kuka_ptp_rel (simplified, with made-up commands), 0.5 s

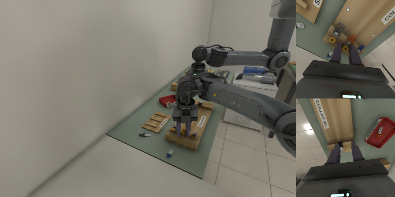R joints -11 13 -33 117 25 -102 99, 312 -131 924, 0 0 -100, 100 1 0, 36. L joints -12 11 -39 107 64 -91 94, 280 138 857, 0 -1 -100, -89 -46 1, 27. Torso joints 586. Base. Camera 139 614 1279, 48 -74 -47, -85 -53 -4

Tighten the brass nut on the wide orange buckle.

R: PTP_REL {A1 0.04, A2 0.07, A3 -0.04, A4 0.17, A5 -0.01, A6 -0.17, A7 0.07}
L: PTP_REL {A1 1.12, A2 0.08, A3 -1.39, A4 -0.50, A5 6.22, A6 -0.27, A7 53.26}
SET_torso({t1 -1.0})
